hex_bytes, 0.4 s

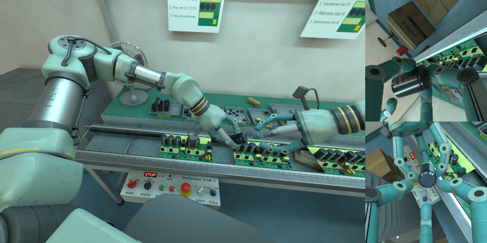R 236 298 267, -70 65 29, 70 55 46, 41, tips 0 -29 146, 25 14 147, -25 14 147. L 174 359 297, 70 65 -28, -60 76 26, 23, tips 0 10 145, 22 -12 145, -21 -11 145. Base. Head 22 42. Camera 672, 2 68 73, 100 -2 0

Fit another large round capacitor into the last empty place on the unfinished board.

81A80E8197FC7F5806B4D8008008008008008008008008007E481A7F680A8047FBF0F8008008008008008008008008008857A8A8D800800
